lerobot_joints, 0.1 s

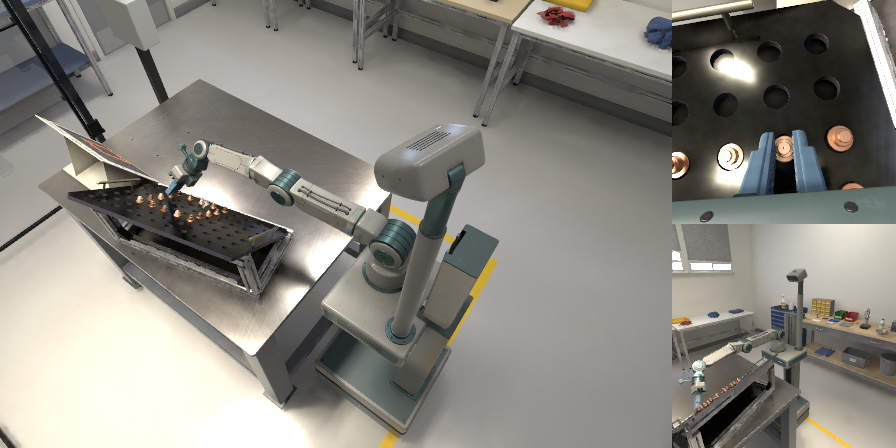R joints -4 82 -1 17 47 57 170, 883 190 130, 41 63 -66, 9 -75 -66, 15. Torso joints 590. Base. Camera -199 626 1284, 35 -47 -81, -81 -59 -1
{"j1.pos": -4.0, "j2.pos": 82.2, "j3.pos": -1.2, "j4.pos": 16.6, "j5.pos": 47.2, "j6.pos": 56.9, "j7.pos": 170.3, "grip.pos": 13, "t1.pos": 589.6, "forward.pos": 0.0, "left.pos": 0.0, "turn_left.pos": 0.0}

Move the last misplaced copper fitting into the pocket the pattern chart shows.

{"j1.pos": -3.9, "j2.pos": 84.6, "j3.pos": -1.6, "j4.pos": 11.8, "j5.pos": 46.7, "j6.pos": 58.9, "j7.pos": 171.9, "grip.pos": 31, "t1.pos": 589.7, "forward.pos": 0.0, "left.pos": 0.0, "turn_left.pos": 0.0}
